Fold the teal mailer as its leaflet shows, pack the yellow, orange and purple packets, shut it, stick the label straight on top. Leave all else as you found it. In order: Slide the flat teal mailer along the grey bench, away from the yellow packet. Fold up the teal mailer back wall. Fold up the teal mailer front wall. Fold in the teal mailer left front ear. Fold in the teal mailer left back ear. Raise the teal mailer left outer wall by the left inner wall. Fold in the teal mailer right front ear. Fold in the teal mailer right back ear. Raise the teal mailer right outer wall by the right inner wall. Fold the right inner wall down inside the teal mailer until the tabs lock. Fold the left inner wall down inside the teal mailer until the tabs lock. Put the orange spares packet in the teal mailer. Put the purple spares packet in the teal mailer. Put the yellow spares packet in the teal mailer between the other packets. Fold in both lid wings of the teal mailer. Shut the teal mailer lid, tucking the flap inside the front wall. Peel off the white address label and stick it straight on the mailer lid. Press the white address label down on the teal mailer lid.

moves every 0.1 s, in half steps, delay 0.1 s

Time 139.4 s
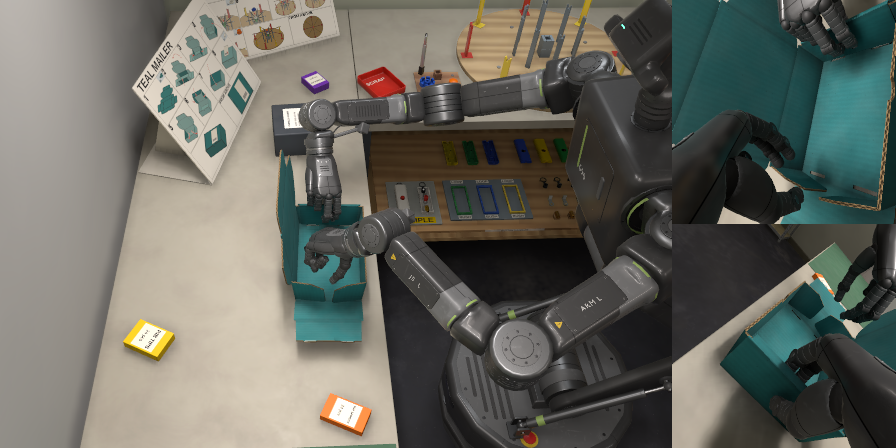C548 R500781508495599489520490403003t517541622i524561624m504557624r490543556l478542551e567743559 L499767455479597486564503424029t515476625i524431626m506432625r490460566l478460559e575728384

L495498497502540508500
L496498495500540507500
Rt503531483i497483493m496483491 L496500495500540507500
L496498495502542508500
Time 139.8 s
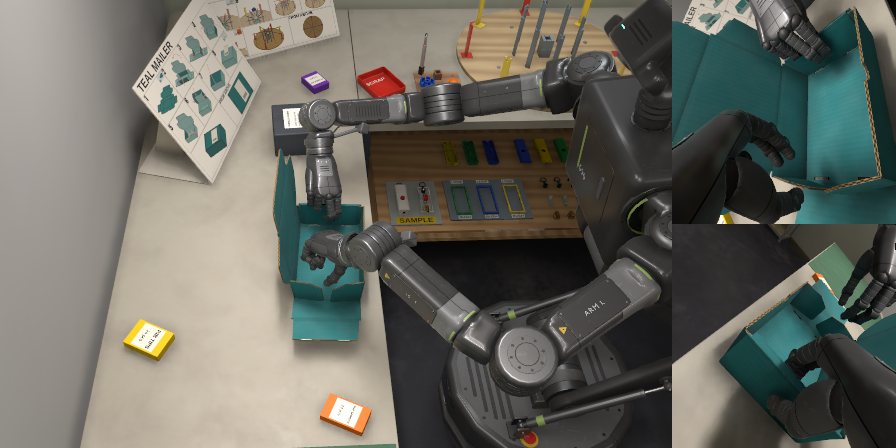C548 R500781508495599489520490403003t519541622i524560624m507557624r490543556l478542551e567743559 L497767454471595493540506409030t515476625i524431626m506431625r490460566l478460559e576729383

L496498495503540507500
Rm503487493 L494498494502542508500
L495502497500538507500
Ri496481492m504489494 L494520498500526504500
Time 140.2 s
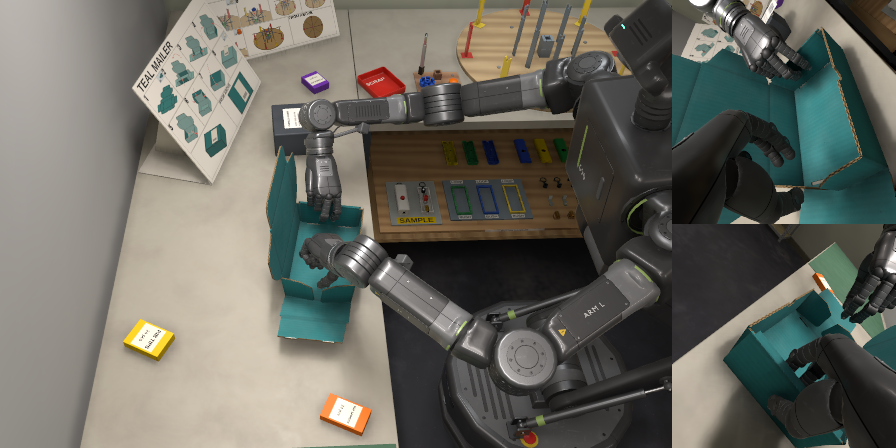C548 R500781508495599489520490403002t519541622i524561624m502554623r490543556l478542551e567743559 L496768454466594504513509401030t515476625i524431626m506431625r490460566l478460559e576731384

L493538500
L493548500
Rt502530483m501487492 L493546500e499516513
L496528500
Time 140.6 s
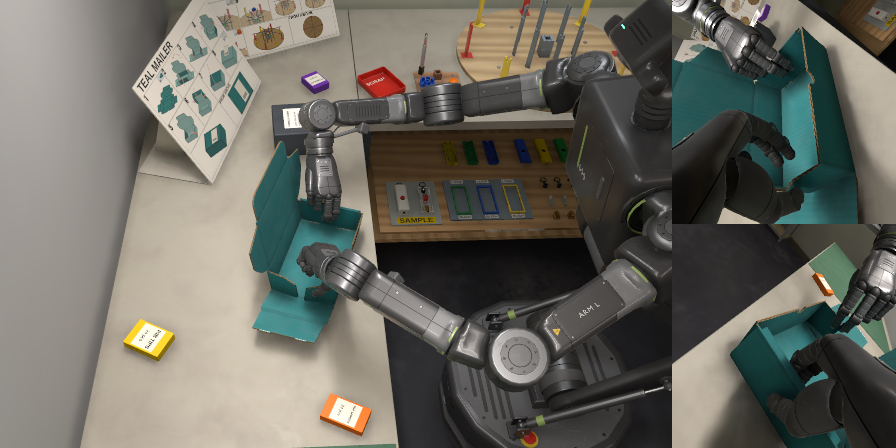C548 R500781507495599489520490403001t521542622i521562624m505554623r490543556l478542551e567743559 L494776454466594506508509401030t515476625i524431626m506431625r490460566l478460559e575735387

Rt499529484 L498510499
hold
Lt500496500i500504500m500502500
L503498499t500494500i500506500m500505500
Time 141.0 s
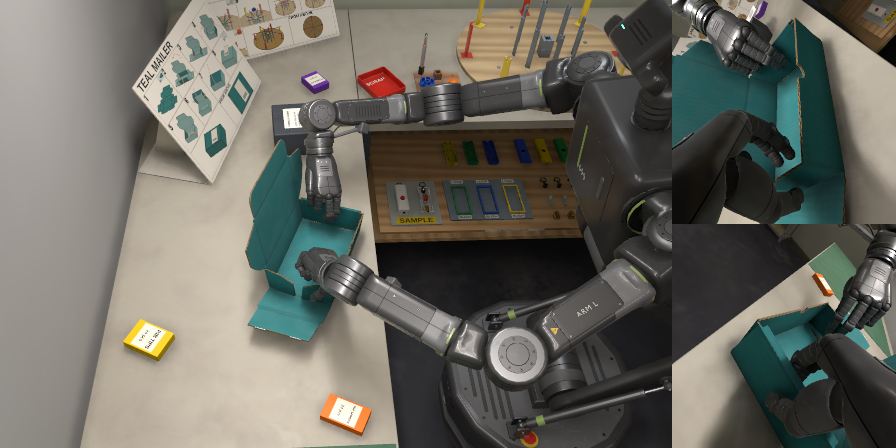C548 R500781508495599489520490403001t522542622i521561624m507554623r490543556l478542551e567743559 L493778454465594505508509401029t515475625i524432626m506431625r490460566l478460559e575735388

Rt496529484 Lt500494500i500506500
Lt500495500i500506500m500505500
Lt500495500i500506500m500505500
Lt500495500i500506500m500505500
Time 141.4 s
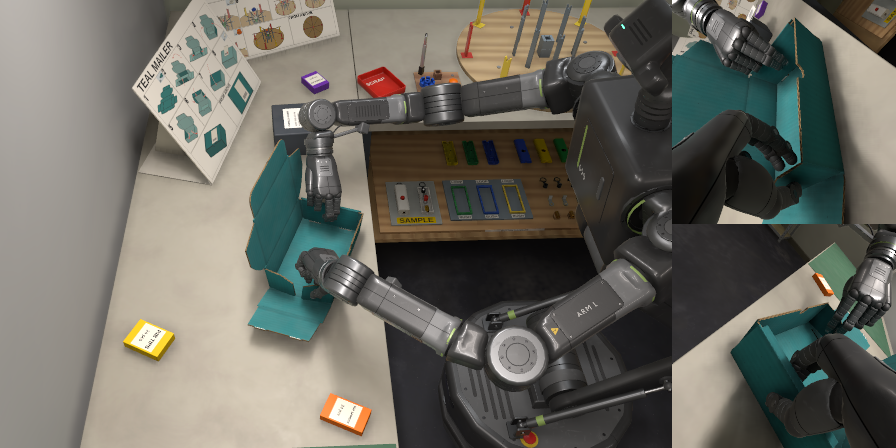C548 R500781508495599489520490403001t522542622i521561624m507554623r490543556l478542551e567743559 L493778454465594505508509401015t515468625i524440626m506438625r490460566l478460559e575735387

Lt500495500i500507500m500505500
Rt495529484 Lt500494500i500507500m500505500
Lt500494499i500506499m500505500
Lt500494499m500505500
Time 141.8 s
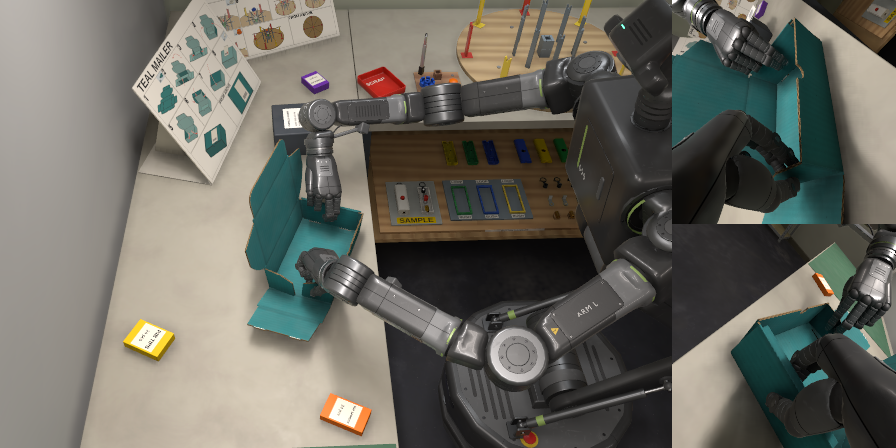C548 R500781508495599489520490403001t522542622i521561624m507554623r490543556l478542551e567743559 L493778454466594505508509401002t515463625i524448626m506443626r490460566l478460559e575735387

Rt494529484 Lt501492497i499505498m500503498
Lt503477490i497511495m499510494r500499498l501500498
Lt505464481i495517492m498516490r501500497
Rt493529484 Lt506461477i494518490m498518489l501500497
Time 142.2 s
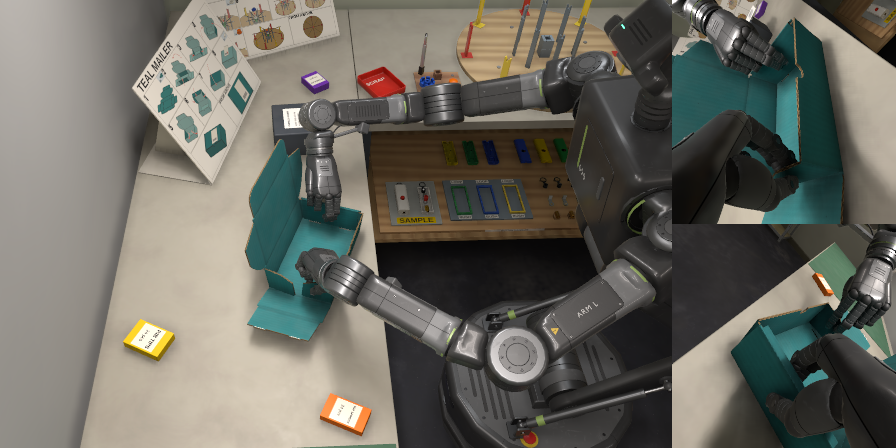C548 R500781508495599489520490403001t522542622i521561624m507554623r490543556l478542551e567743559 L493778454465594505508509401000t515460624i524450625m508445625r490460564l479460558e575735387

Lt506462478r500500497
Li495519490r500500497l500500498
Rt497522490i500484494m498490495 Lr500500497l500500498
Rt497508497i501495498m499497498 Lt508462478m497518490r500500497l500499498
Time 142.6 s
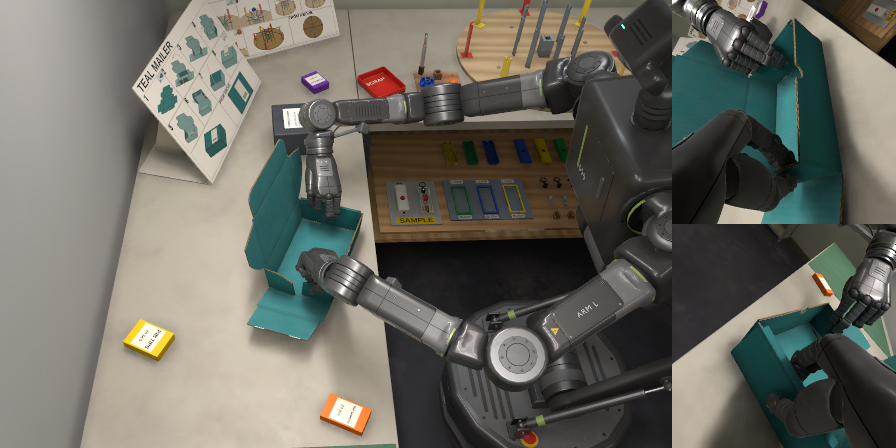C548 R500781508495599489520490403001t522541622i521561624m507554623r490543556l478542551e567743559 L493778454466594505508509401000t513460624i523451625m508445624r490460561l479460555e575735387

Rt500499500i500501500m500501500
Ri499501500m501502500 Lr500499497l500499498
Rt499499500i499502500m501502500
Rm501502500
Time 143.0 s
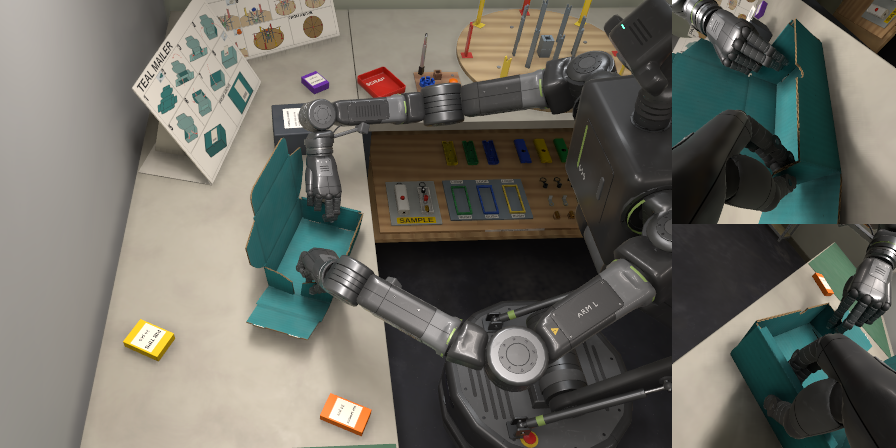C548 R500781508495599489520490403007t523538623i521564625m507556623r490543556l478542551e567743559 L493778454466594505508509401000t513460624i523451625m505446624r490459558l479459553e575735387

Rt499501499 Lm500517490r499499499l500499498
hold
hold
Rt498502499i499499500 Lt509462478i495519490r500499499
Rt492496501i502502500m499503502r500498510l501497508
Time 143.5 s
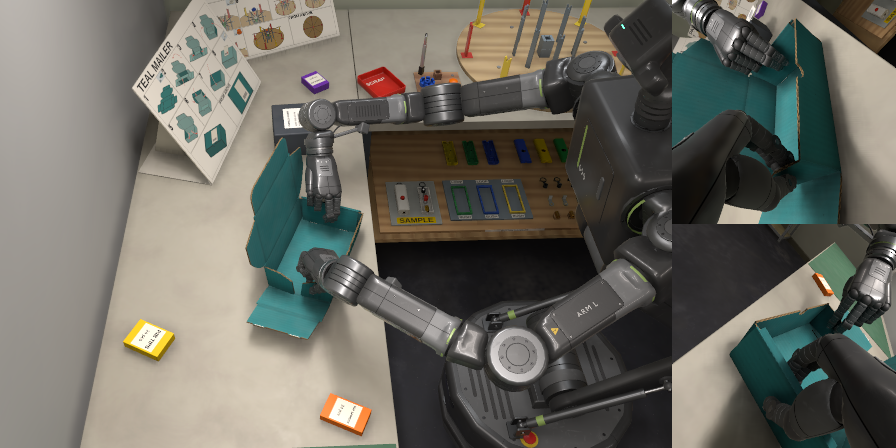C548 R500781508495599489520490403009t523537623i521565625m507557623r490543556l478542551e567743559 L493778454466594505508509401000t513460624i523450625m506446624r490458557l478458551e575735387

Rt493500500i502500500m499501501r500498509l501497507 L504500500501500506500
Rt495505499i502498500m499499500r500499504l501499503 L507502500501500510500
Rt500509497i501496499m499496498r500500497l501501498 L510506499500500514500
Rt501508498m499497499r500500497 L509504501500500514500
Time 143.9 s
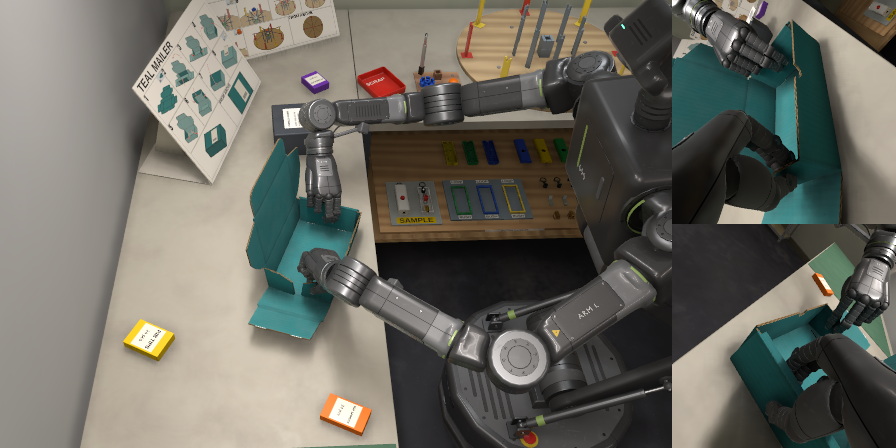C548 R500781508495599489520490403011t518536623i523566625m506558624r490541563l479539557e567743559 L494779454462592506508509401000t514460624i524451625m506446624r490458556l478458551e577737385

Rt501506499r500500497l500500498 L509506501500500512500
Rt501504499m500500501r500500497l500500498 L509508501500500512500
Rl500500498
Rt500502500r500501498l500501498
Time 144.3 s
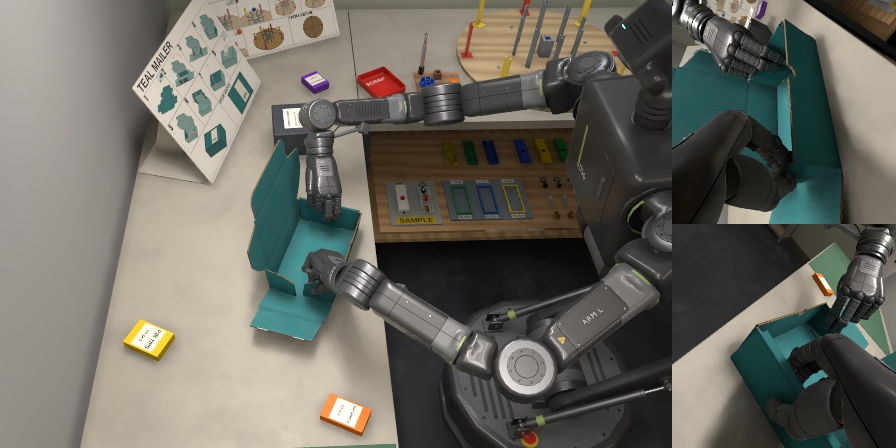C548 R500781508495599489520490403009t519537623i523565625m506557624r490541559l479540554e567743559 L495779454453588506507510401000t513460624i524451625m506445625r490458556l478458551e580738383

Rt499500500i500499500 L504506498
Rt501510497i499494499m500496498r500501500l500500501
Rt503524489i498487496m500490494
Rt505536480i497480493m499484491l501500500
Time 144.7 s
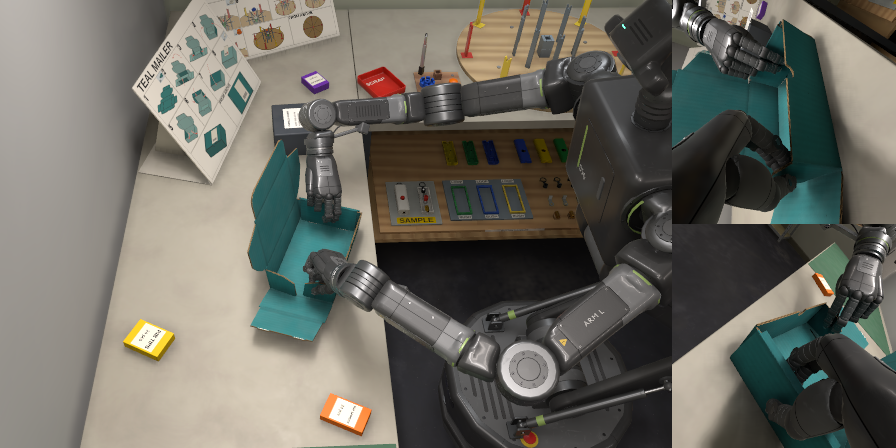C548 R500781508495599489520490403007t519538623i523564625m506556624r490542558l478540553e567743559 L495779454453588506507511401000t513460624i524451625m506445625r490458556l478458551e580738383

Rr500501498l500501498 Lt510462478r500499499
Ri498482493m499486493
Rt505532481i499482493m500486493
Rt505533481i499481493m500485493r499501499
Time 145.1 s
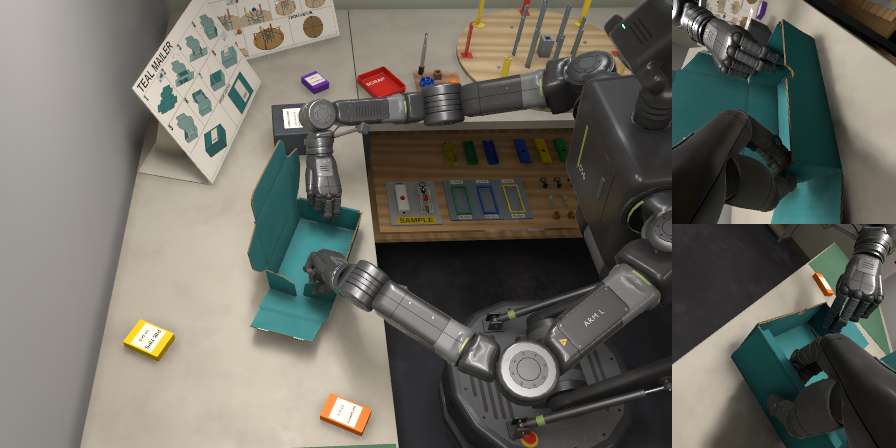C548 R500781508495599489520490403002t520541622i522562624m505554623r490542557l478541552e567743559 L495779454453588506507510401000t513460624i524451625m506445625r490457556l478458551e580738383

Rm499485492
hold
Ri497480492m499486492r500500499l500501499
hold
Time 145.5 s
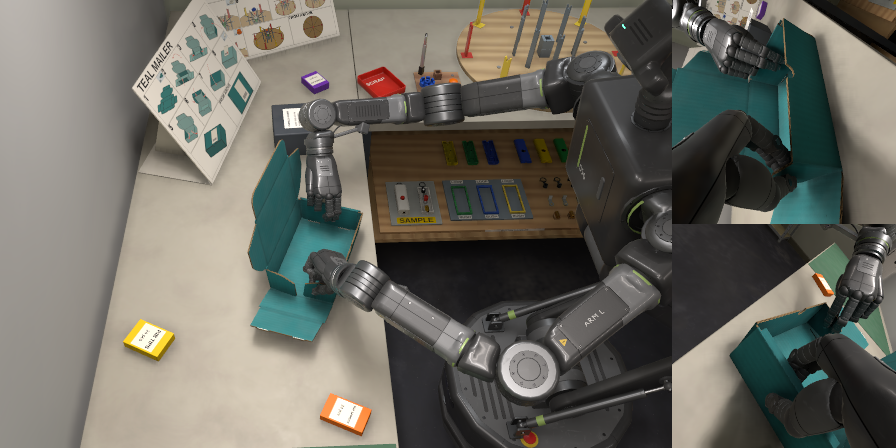C548 R500781508495599489520490403002t522541622i524562625m507553623r490543556l478542551e567743558 L495779454453588506507510401000t513460624i524451625m506445625r490457556l478458551e580738383

Rt503531483i497482493m498488493
Rt503525487i497485494m501492495
Rt502522490i497487495m502494497 Lt511462478i494519490m499518489
Rt502519492m501495498
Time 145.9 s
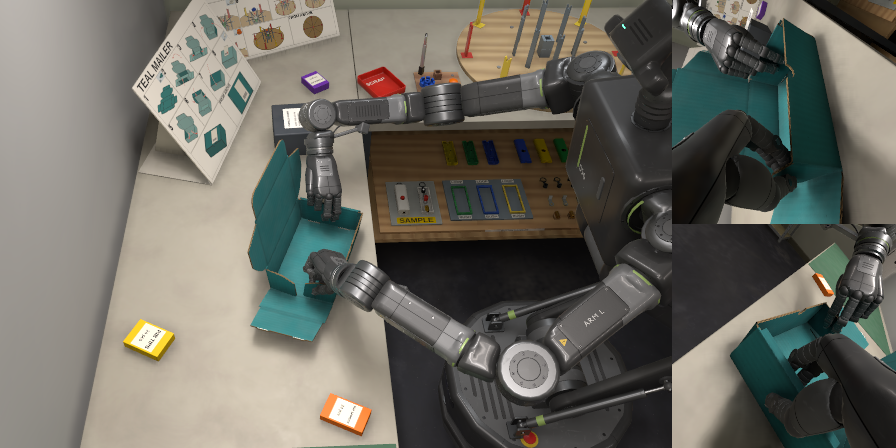C548 R500781508495599489520490403002t523541622i523562625m505553623r490543556l478542551e567743558 L495779454453588506507510401000t513460624i524451625m506445625r490457556l478458551e580738383

Rt501517493i498489496m500495498
Rt501516493i499491497m500496498
Rt501515494
Rt501514494i500492497
R502498501500502500500t501513495m500497499 L512506500498494499500
R502498501500504500500i499492498 L528506504498486499500
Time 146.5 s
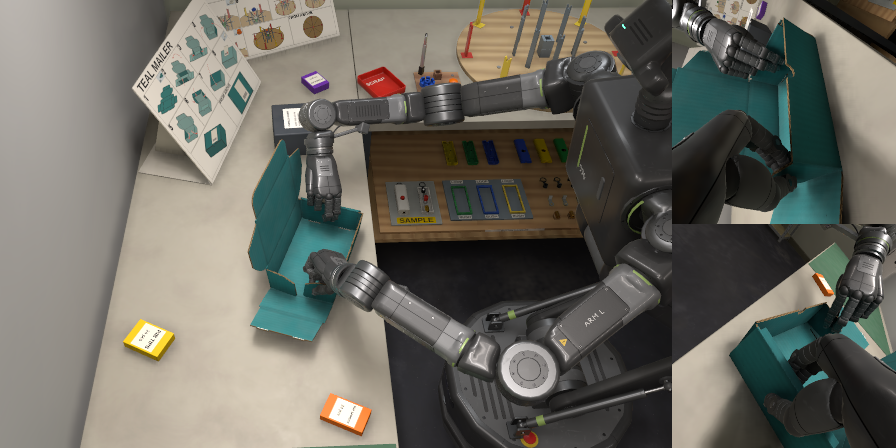C548 R500781508495599489520490402003t523540623i523562624m506554624r490543556l478542551e567743559 L495779454453588505508510401000t513460624i523451625m506446625r490457556l478458551e580738382

R501498503500506500500 L541504507500480500500
R501496503500506500500m500496498 L547504509500478500500
R500498504500506500500 L547504509500476500500
R500498504500506500500 L547504509500476500500
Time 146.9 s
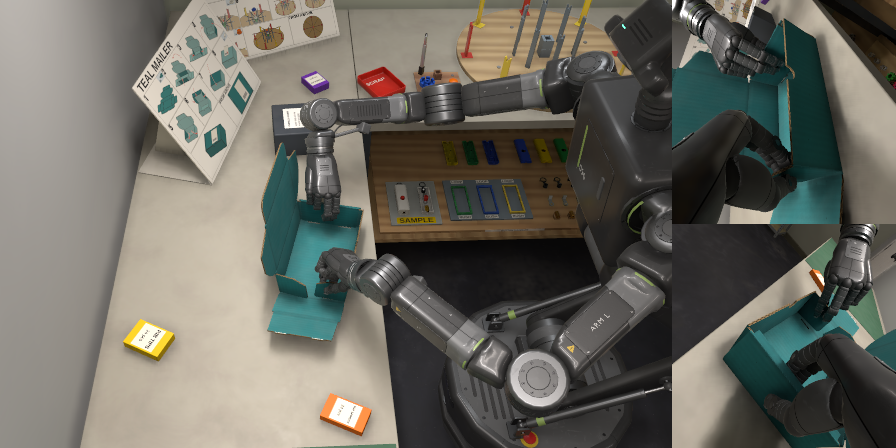C548 R500781508495599489516490402003t522540623i522560624m507555625r490543556l478542551e567743560 L503779455453588498522510403000t513460624i523452625m506445625r490457556l478458551e584738377

R501498503500506500500t502515494i500494498m499494497 L546504510500476500500
R501498503500506500500 L547504509500476500500
R501498503500506500500 L536504507500480496500e507508497
Rm499491496 L517504504499490490500t513461477
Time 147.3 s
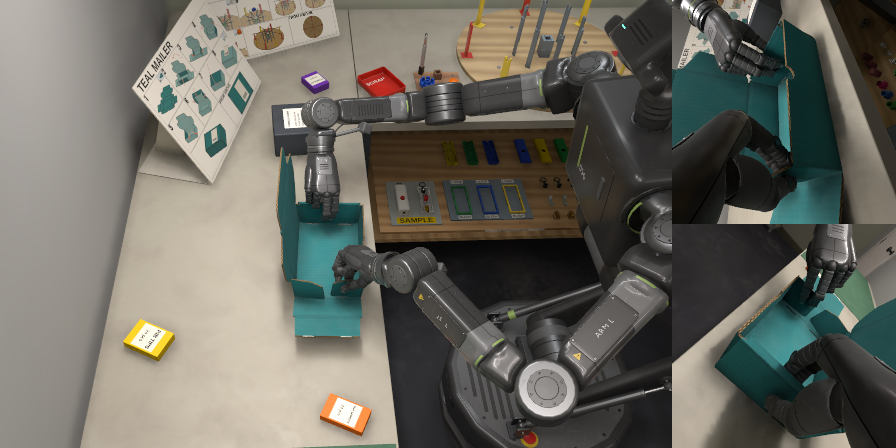C548 R500781509494599489512490401004t521540623i522559624m506557625r490543556l478542551e568744561 L511779456454588492536510407000t513460624i523452625m506445625r490457556l478458551e587741375

L502506501499496487500
L496508500500498486500
R501500498503500499500 L496508500500500488500
R502506497507502500500 L499506502500500493500
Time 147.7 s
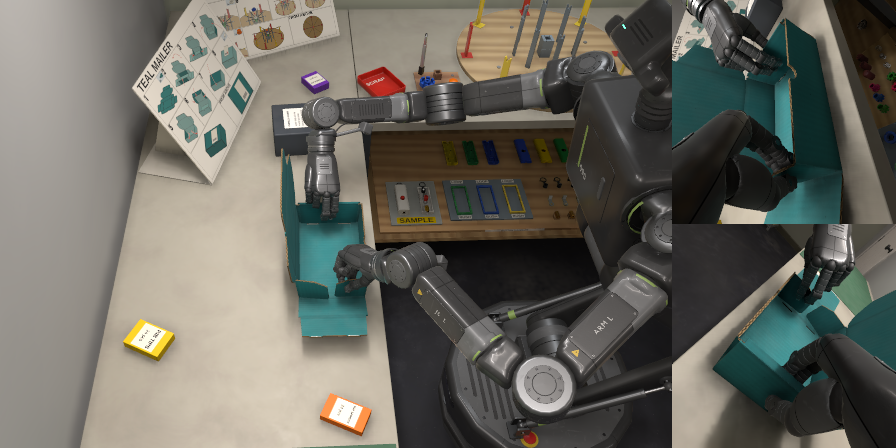C548 R500781509494599490512491401004t521539623i522559624m506557625r490543556l478542551e568744561 L510779456462592491539507408000t514460624i523451625m506446625r490457556l478458551e584739376

R502510494513502501500
R502514494515500503500i499496499
R502516494513500501500
hold
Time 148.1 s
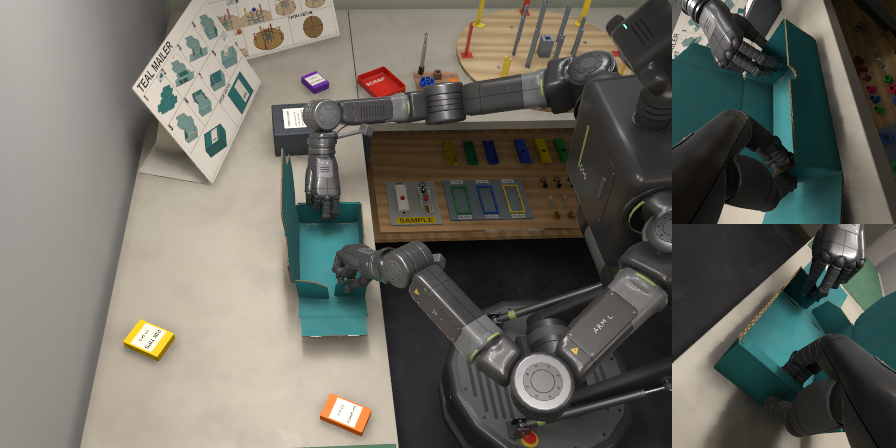C548 R500781509493600498512499401004t522539623i522558624m506556624r490543556l478542551e567743560 L510779456463592491539507408000t514460624i523451625m506445625r490457556l478458551e584738377

Ri500497499m500492497
Ri500498499
hold
Lt510470485i496515492m499514492
L503504499t504489497i499505498m500505498
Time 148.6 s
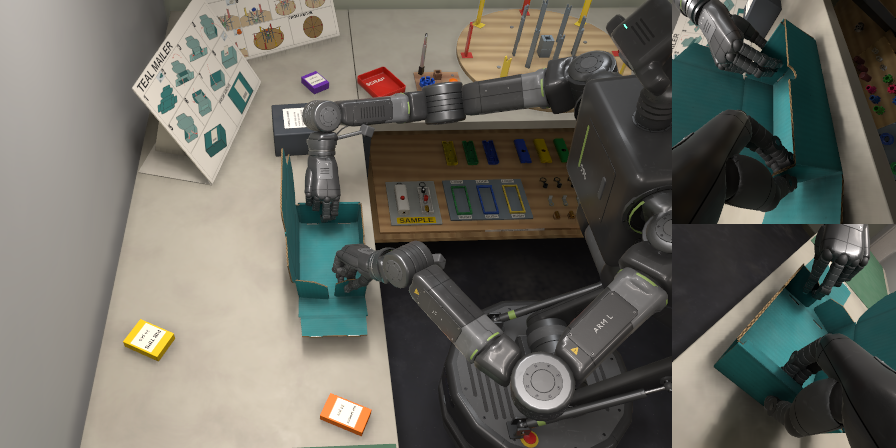C548 R499781509493600499512500401004t522539623i522559624m506556624r490543556l478542551e567743559 L510779456463592491539507408000t513461624i523452625m504445625r490457556l478458551e584738377

L501502498t501500500i500499500m501500500
L501500498t501500500i501498500m503498500
L501498498t501501500i500498500m501498500
L500496496t501501500i500498500m500497500
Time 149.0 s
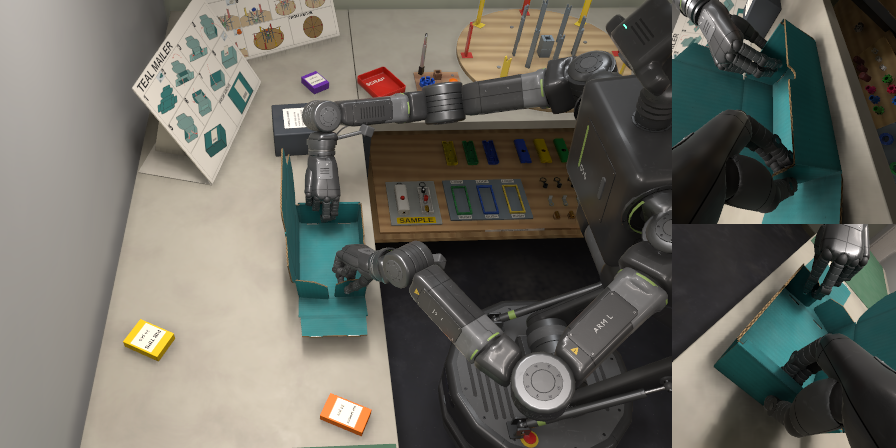C548 R499781509493600499512500401004t522539623i522559624m506556624r490543556l478542551e567743559 L511779456463592491539507408002t512463624i523449625m505444625r490457556l478458551e584738377

L498494496t501505500i501492500m500494500r500501501l500501501
L481492493501510498500t502512499i500485500m500489500r500501502
L463492491502520497500t502510500i500486501r500501505l500501504
L452490490504524498500t501506500m501495501r500501504l501503505
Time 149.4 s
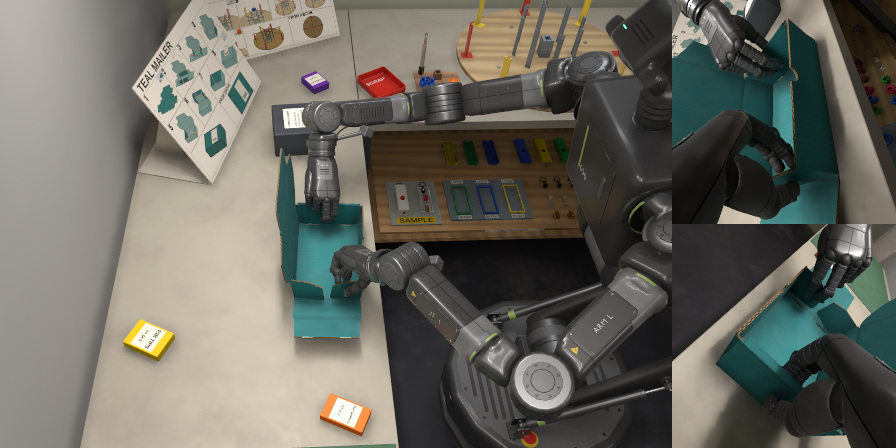C548 R499781508493600499512500401003t522539623i522559624m506556624r490543556l478542551e567743559 L507779455464593494533507406022t514472624i523436625m506434625r490458558l478459552e583737377

L449492494503524499500m501499500r500501506l501502506
L449494498503524499500i500499500r500501505
L452498500503524499500r500501505l500499503
L470498502503516499500r500500502l500500502
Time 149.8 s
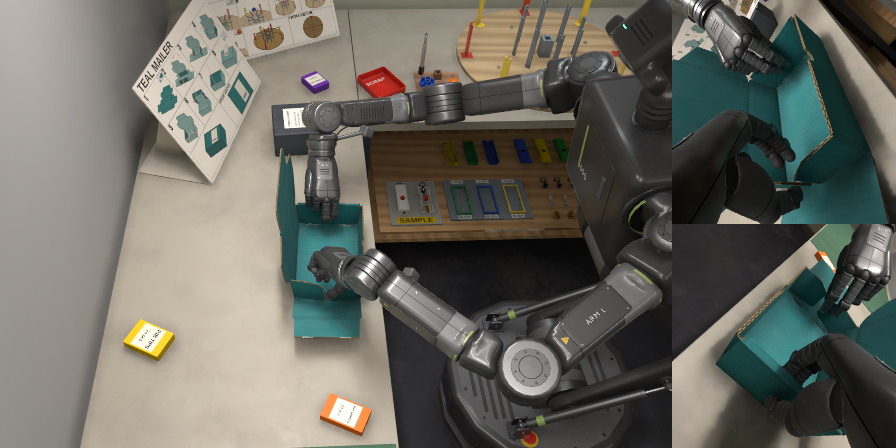C548 R499781508493600499512500401003t522539623i522559624m506556624r490543556l478542551e567743559 L497778454465594502517509402026t515474624i523433626m507433625r490460565l479461558e578736384

Lr500500501
hold
L501498498t500497500i500503500m500502500
Lt500495500i500505500m500504500
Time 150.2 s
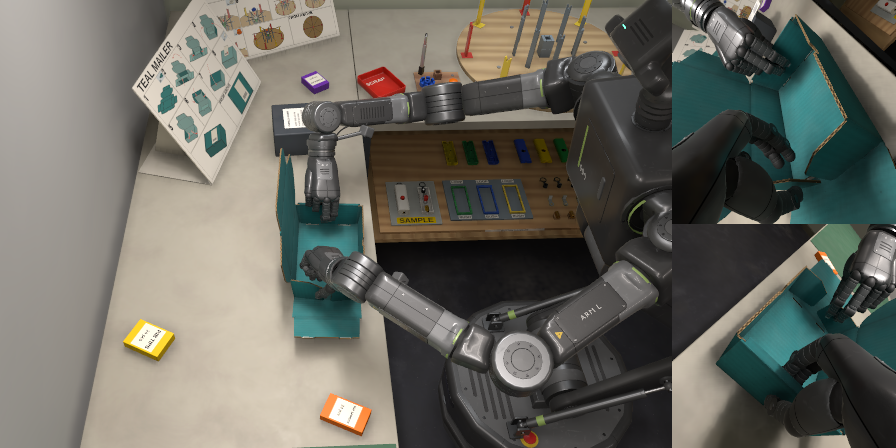C548 R499781508493600499512500401003t522539623i522559624m506556624r490543556l478542551e567743559 L496778455465594504514509401025t515473624i523434626m507433625r490460566l478461559e577736385

Li500505500
Lt500496500i500506500m500504500
Lt500496500i500506500m500504500
Lt500496500i500506500m500504500
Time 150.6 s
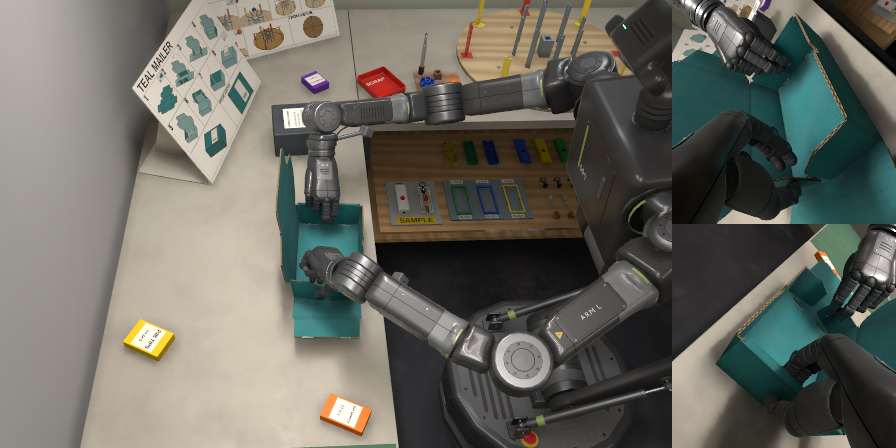C548 R499781508493600499512500401003t522539623i522559624m506556624r490543556l478542551e567743559 L495778454465594504514509401014t515468624i523441626m507438625r490460566l478461559e577736385

Lt500496500i500506500m500504500
Lt500496500i500506500m500504500
Lt500495500i500505499m500504500
Lt500495500i500504499m500505500
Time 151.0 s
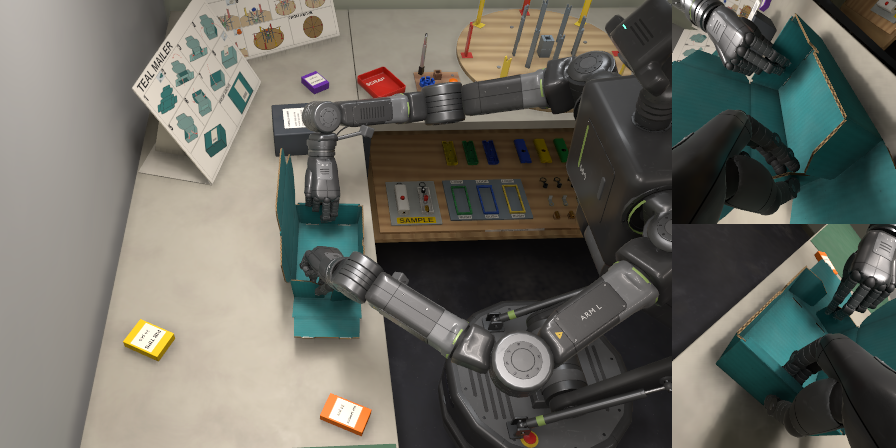C548 R499781508493600499512500401003t522539623i522559624m506556624r490543556l478542551e567743559 L495778454465594504514509401003t515464625i524448626m507443625r490460566l478461559e577736385

Lt500495500m500505500
Lt501493498i499503499m500503499
Lt503478490i497510495m499509494r500500498l501499498
Lt505464481i495517492m498516490r500500497
Lt506462477i495519490m498518488l501499497
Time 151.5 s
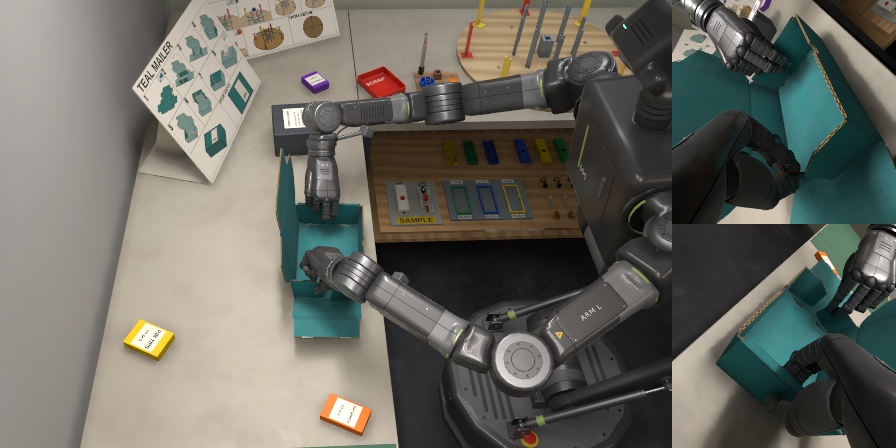C548 R499781508493600499512500401003t522539623i522559624m506556624r490543556l478542551e567743559 L495778454465594504514509401000t515460624i523449625m507445625r490460565l479461558e577736385

Li494520490m498519489r500500497
Lt506463478r500500497l500500498
Ll500500498
Lr500500497l500500498
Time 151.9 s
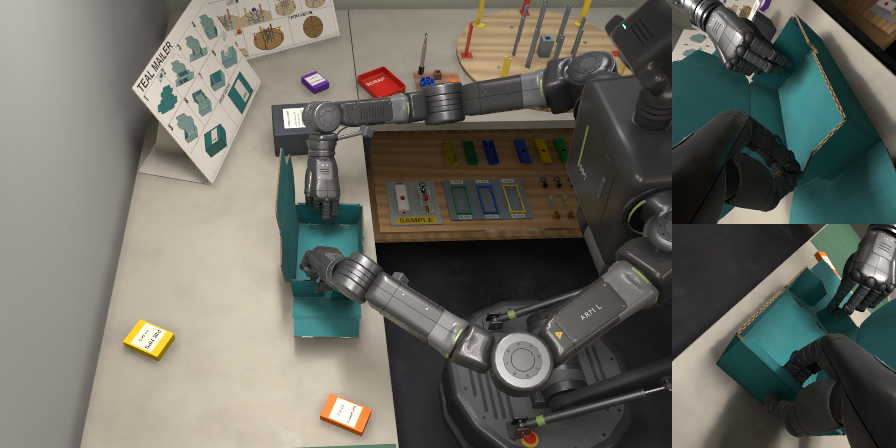C548 R499781508493600499512500401003t522539623i522559624m506556624r490543556l478542551e567743559 L495778455465594504514509401000t514460624i524450625m505445625r490460561l479460555e577736386

L503500499500500504500
L504502500499500509500r500499497l500499498
L507504500500500512500
L509506501500500512500
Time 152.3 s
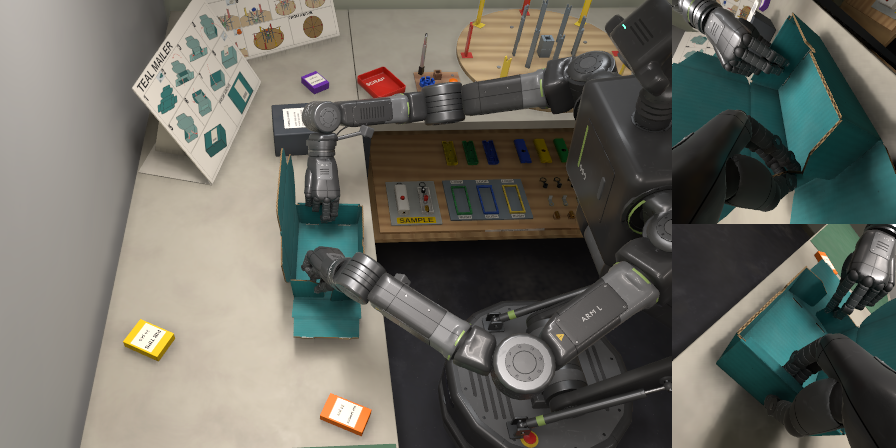C548 R499781508493600499512500401003t522539623i522559624m506556625r490543556l478542551e567743559 L496778455460592504513510401000t514460624i524450625m505446625r490459558l479459553e578737384

L509506501501500510500r499499498l500499498
L507504500499500509500
L504502500
Lt508463479r500498499
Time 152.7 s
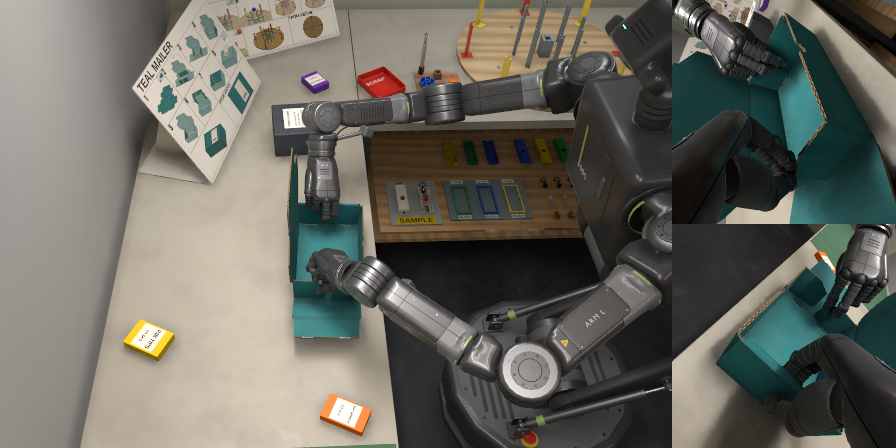C548 R499781508493600499512500401003t522539623i522559624m506556625r490543556l478542551e567743559 L497779455455589503513510401000t514460624i524450625m505446625r490458556l478458551e580738382

hold
hold
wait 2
L501500498
Li494520489
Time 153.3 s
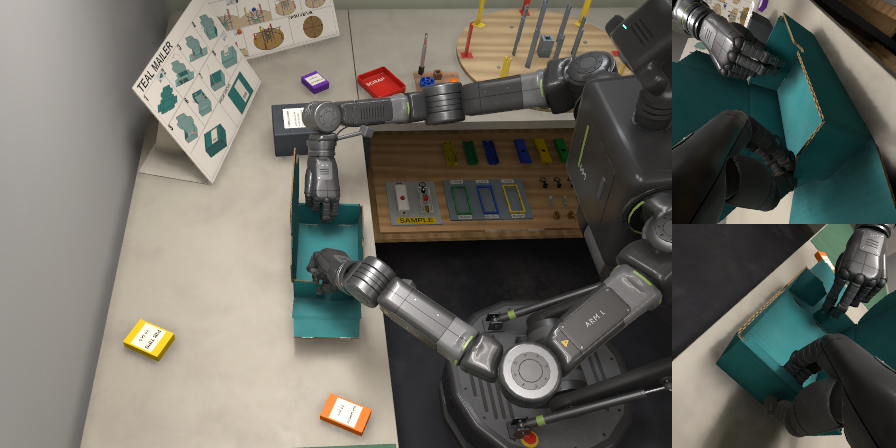C548 R499781508493600499512500401003t522539623i522559624m506556625r490543556l478542551e567743559 L497780455455589503512510401000t514460624i524450625m505446625r490457555l478458551e580738382

hold
L500500500
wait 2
R503514502
R504516500503502499500t503525488i499492498m499487494r500500501l501499501
R506518499507506500500t504536479i499486495m499481490
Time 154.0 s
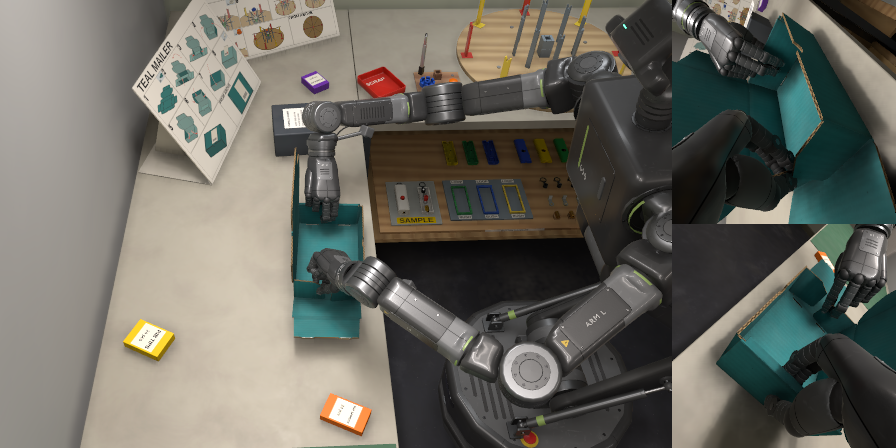C548 R499781508492600499511500401003t522540623i522559624m506556624r490543556l478542551e567743559 L497780455455589503512510401000t514460624i523450625m505446625r490457555l478458551e580738382

R505522496510508499500t504537478e502502504
R505524496510508499500m499480489r500500499
R505524496508506498500t499535480i498485493m500482490l500500499
R505524496506504499500
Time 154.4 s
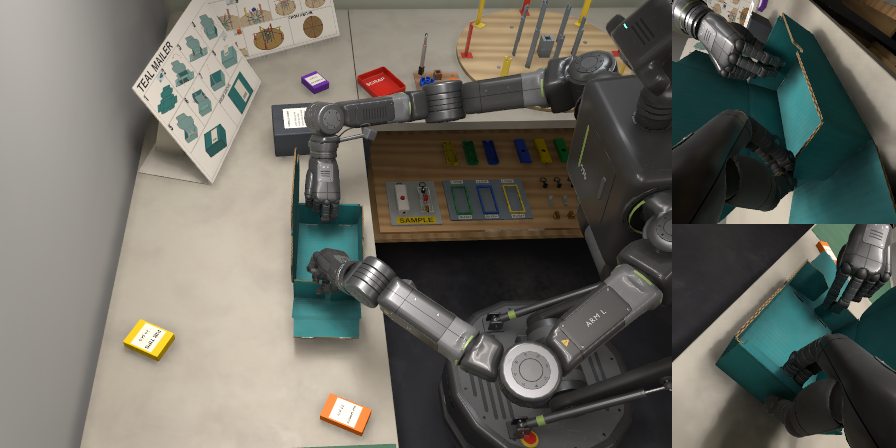C548 R499782508492600505507505400002t522539623i523557624m506556624r490543556l478541551e567742560 L497780455455589503512510401000t514460624i523450625m505446625r490457555l478458551e580738382

Rt499519492i499493497m499490496
Rt501501500i500501501m500500501r500500501l500500501
Rt501500500i500502501m500501501
Rt501500499i500503500m500502500
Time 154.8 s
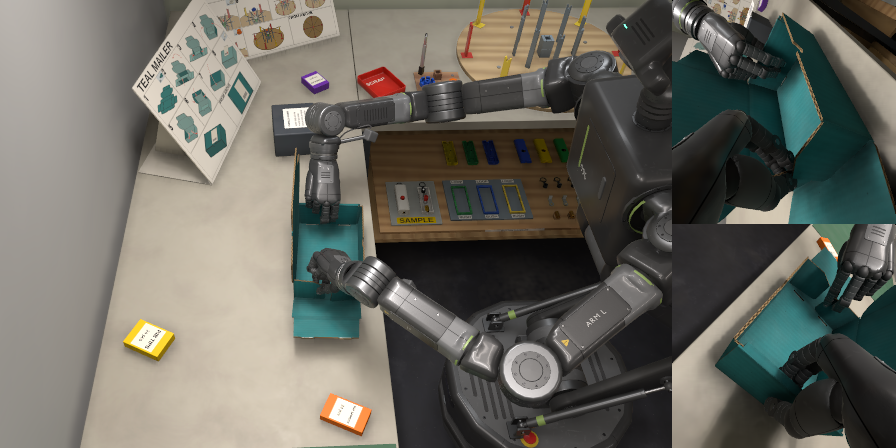C548 R500783507492600506507506400006t521536624i523558624m505556625r490543555l478541551e567743560 L497780455455589503512510401000t514460624i523450625m505446625r490457555l478458551e580739382

Rt501501499i500503500m500503500 Li494521489
Rt500500499i500503500m500503500
Rt497492500i500510501m500510501r500497504l501498502
Rt494489500m501510500r500498508l500499503
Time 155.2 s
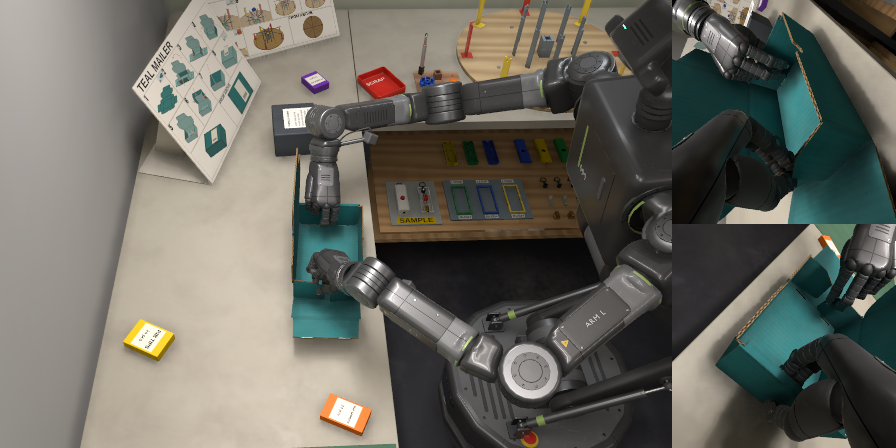C548 R499783507491599506506506400014t521533624i523563624m505561625r490543555l478541552e567743560 L497780454455589503512510401000t514460624i524450625m505446625r490457555l478458551e580738382

Rt493489500m501508500r500498508l501499505
Rt496495500i501501500m501504500r500499512
Rt499499501i501500501r500499512l501500502
Rt500501501r500500512l500500502
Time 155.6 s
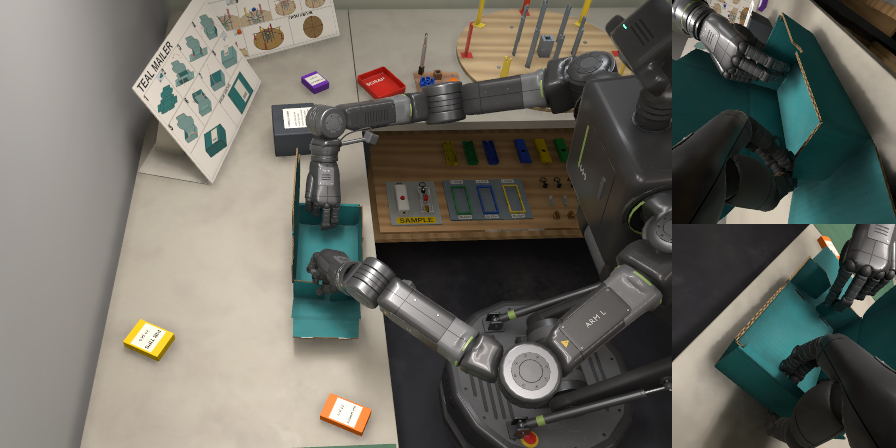C548 R500782507491599505506506400031t515523624i524569625m506569625r490540561l478540557e567743560 L497780454455589503512510401000t514460624i524450625m505446625r490457555l478458551e580738382

R504514505r499501512
R505510503r499502512l500500502
R503504502503500495500
R503500502r500503510 Li493522488
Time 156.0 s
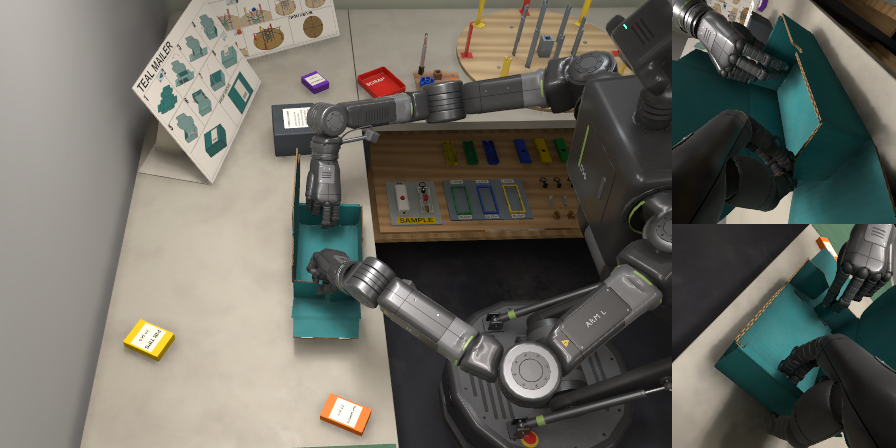C548 R500781507491599506506506400030t515524625i524569626m506569625r490539567l478540559e567742561 L497780455455589503512510401000t514460624i524450625m505446625r490457555l478458551e580739382

R502500501
Rl501499501
R504506500r500502505
hold
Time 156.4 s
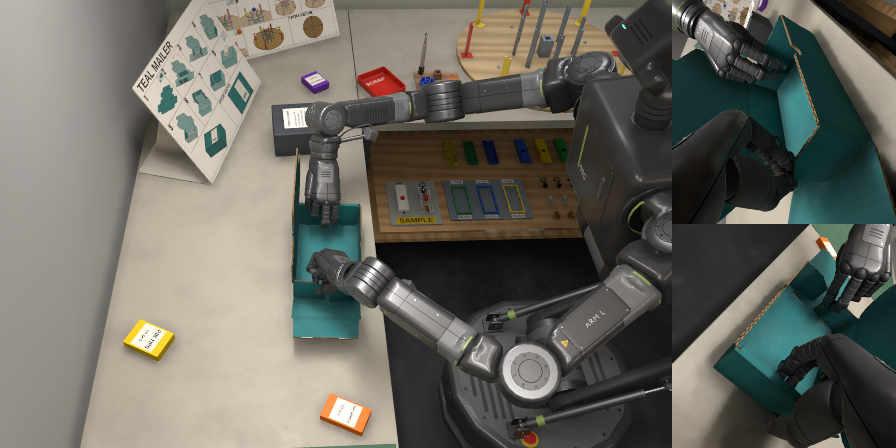C548 R500781507492599506506507400030t515524625i524569626m506569625r490542574l479539560e567742560 L497780455455589503512510401000t514460624i524451625m505446625r490457555l478458551e580738382

Rr500500501
Rr500499499
Rr500499497
Rr500498497
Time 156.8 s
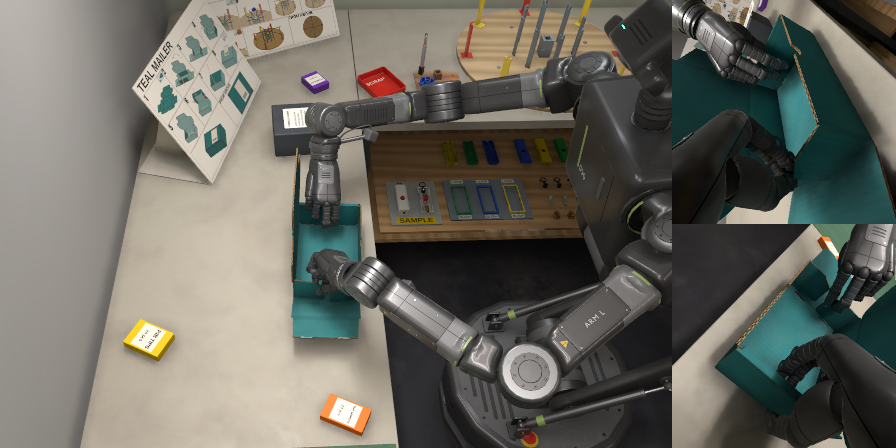C548 R500781507492599507506507400030t515524625i524569626m506569625r490542574l479539560e567742560 L497780455455589503512510401000t514460624i524451625m505446625r490457555l478458551e580738382

Rr500499496
R502496501r500498496
R501478503497502498500r500499495
R499456502494502494500
R499440502493502493500r500499497
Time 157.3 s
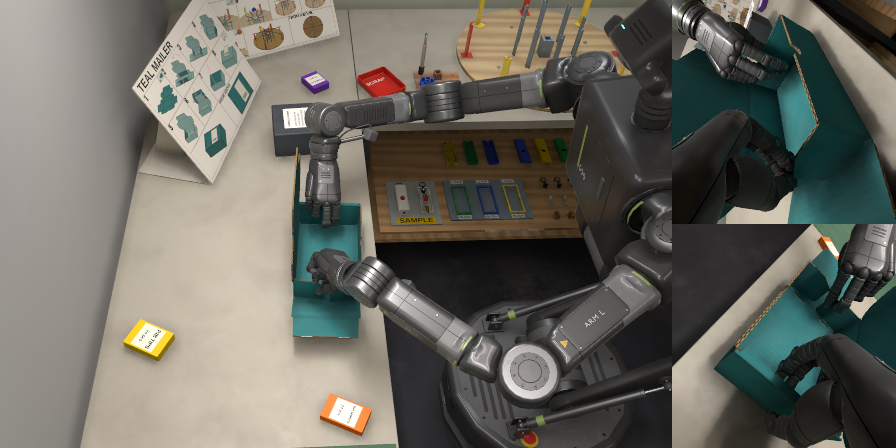C548 R500779508494600506506506400030t515524625i524569626m506569625r490541569l479539560e566740560 L497780455455589503512510401000t514460624i524451625m505446625r490457555l478458551e580738382

R500436500494500494500r500500498
R499454516494500494500
R499476535494500494500r500500499
R501498536496502495500
